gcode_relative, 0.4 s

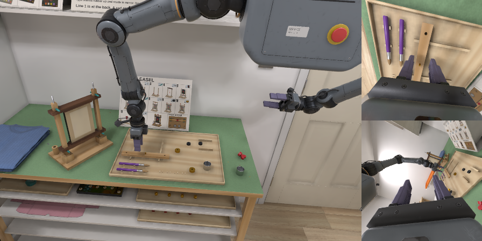R 324 -70 1106, -13 99 10, 48 15 -86, 56. L 173 528 875, 0 0 -100, 100 5 0, 40. Base. Camera -726 264 1593, 85 6 -52, 10 -99 5

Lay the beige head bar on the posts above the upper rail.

T2 G91 G1 X0.0 Y-0.1 Z-8.1
